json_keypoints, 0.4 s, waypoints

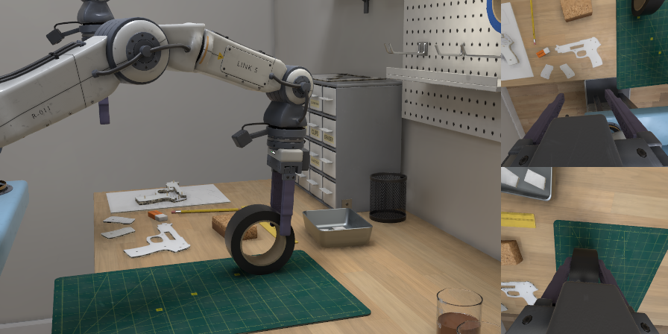R 805 25 84, -8 0 -100, 2 -100 0, 48. L 518 254 266, 0 0 -100, 0 -100 0, 80. Camera 505 -1028 409, 23 95 -20, 97 -23 -2
{"right": {"points": [814.3, 24.5, 204.1, 804.1, 58.5, 84.5, 805.3, -9.5, 84.5]}, "left": {"points": [518.1, 253.7, 386.0, 518.2, 203.7, 266.0, 518.2, 303.7, 266.0]}}

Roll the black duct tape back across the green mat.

{"right": {"points": [820.0, 24.8, 198.2, 810.2, 71.8, 78.6, 811.9, -21.9, 78.4]}, "left": {"points": [518.2, 253.6, 386.1, 518.3, 203.7, 266.1, 518.3, 303.7, 266.1]}}
